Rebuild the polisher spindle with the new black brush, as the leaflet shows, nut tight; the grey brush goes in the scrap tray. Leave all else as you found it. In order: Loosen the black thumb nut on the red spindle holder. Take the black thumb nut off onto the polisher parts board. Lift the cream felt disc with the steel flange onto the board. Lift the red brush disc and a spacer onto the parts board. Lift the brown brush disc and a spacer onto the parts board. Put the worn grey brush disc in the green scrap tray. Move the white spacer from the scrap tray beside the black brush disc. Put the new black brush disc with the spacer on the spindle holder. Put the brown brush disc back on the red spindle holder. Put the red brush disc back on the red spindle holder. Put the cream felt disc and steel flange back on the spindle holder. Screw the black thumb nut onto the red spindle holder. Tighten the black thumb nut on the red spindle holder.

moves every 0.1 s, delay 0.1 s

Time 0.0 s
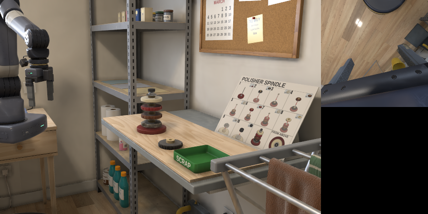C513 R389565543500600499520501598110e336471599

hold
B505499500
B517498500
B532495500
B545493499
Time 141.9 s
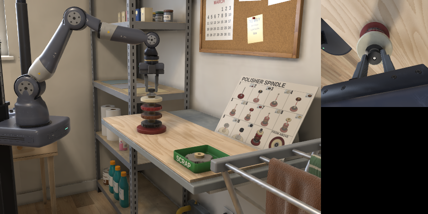C513 R488566617500600500600499502032e406485609

hold
hold
hold
hold
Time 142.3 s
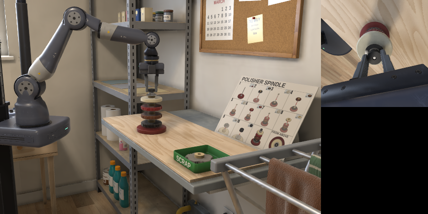C513 R488566617500600500599500511031e407485609

R499499500500501500515
hold
hold
R499500499500500500500
R499497499500500500540
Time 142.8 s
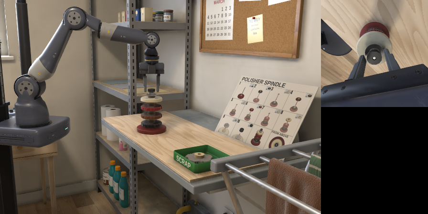C513 R488566617500600500599500510046e407485610

R498485499500500500540
R495473499500499500540
R482470499500494500540
R468474498500489500537
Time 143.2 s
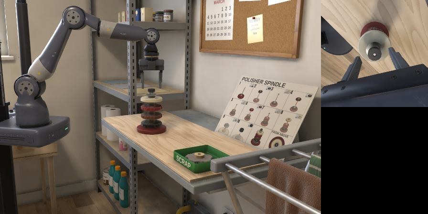C513 R487558616500600500599500512077e402482609

R456482497500485500500
R451489496500484500500
R458493497500486500500
R470495498500490501500
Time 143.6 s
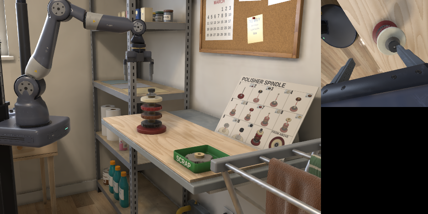C513 R469552615501600500594499533109e384473608

R485497499500495501500
R495499499
hold
hold
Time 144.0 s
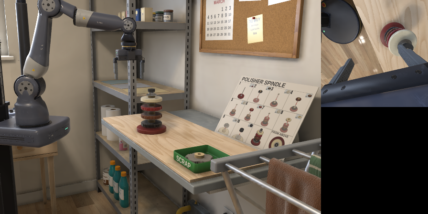C513 R463551615500600500592500540109e381472607

hold
hold
hold
R500499499
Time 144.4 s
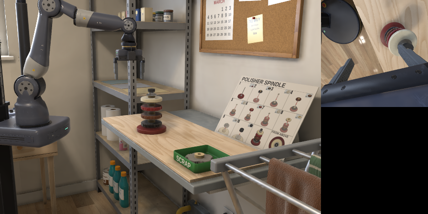C513 R463551615500600500592500539109e381472607

hold
hold
hold
hold
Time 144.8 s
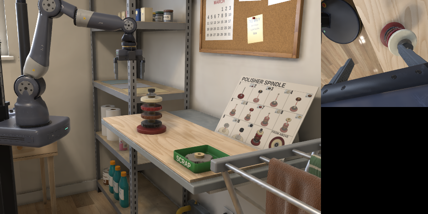C513 R463551614500600500592500539109e382472607

done
